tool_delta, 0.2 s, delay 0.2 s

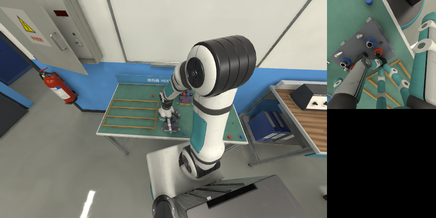R 19 712 416, 0 100 0, -100 0 6, 7, tips 0 -11 146, 113 -37 129, 7 9 147, -7 9 147, -110 -35 132. Base. Camera 828, 0 82 58, 100 0 0

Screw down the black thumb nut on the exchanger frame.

R500500500500500404499i500501499m500500500r500500500l496499496 B500500500
